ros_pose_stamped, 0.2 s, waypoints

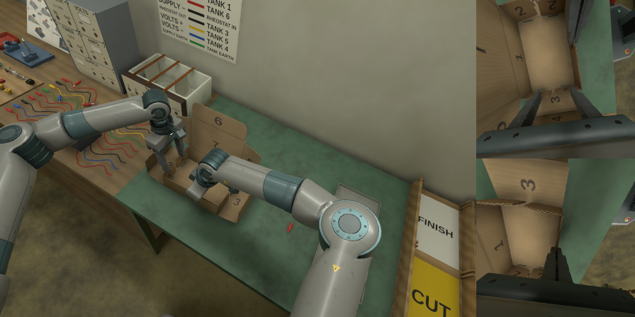R 596 101 920, 5 31 -95, -99 13 0, 3. L 679 225 944, 0 -9 -100, -99 15 -2, 75. Base. Camera 245 -118 1687, 59 14 -80, 36 -93 10
right_pose: {position: {x: 0.5959, y: 0.1012, z: 0.9199}, orientation: {x: -0.650, y: 0.743, z: 0.104, w: 0.121}}
right_gripper: {position: 0.0027}
left_pose: {position: {x: 0.6787, y: 0.2249, z: 0.9443}, orientation: {x: 0.650, y: -0.759, z: 0.035, w: 0.028}}
left_gripper: {position: 0.0749}
base: {forward: 0.0000, left: 0.0000, turn_left: 0.000}

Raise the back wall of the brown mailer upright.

right_pose: {position: {x: 0.5970, y: 0.1018, z: 0.9110}, orientation: {x: -0.646, y: 0.747, z: 0.107, w: 0.118}}
right_gripper: {position: 0.0297}
left_pose: {position: {x: 0.6802, y: 0.2251, z: 0.9360}, orientation: {x: 0.650, y: -0.758, z: 0.028, w: 0.035}}
left_gripper: {position: 0.0757}
base: {forward: 0.0001, left: -0.0001, turn_left: 0.000}
